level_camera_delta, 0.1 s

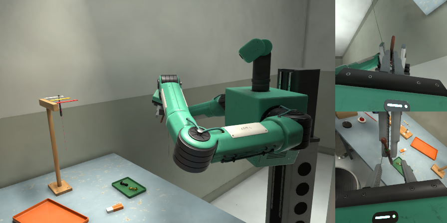R -31 277 1111, -18 54 -83, -92 -39 -5, 45. L -23 250 1085, -11 70 70, -91 -36 21, 6. Base. Camera 562, -1 22 98, 100 3 0

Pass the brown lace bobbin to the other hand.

R497507486499499501500 L500500500500500500494
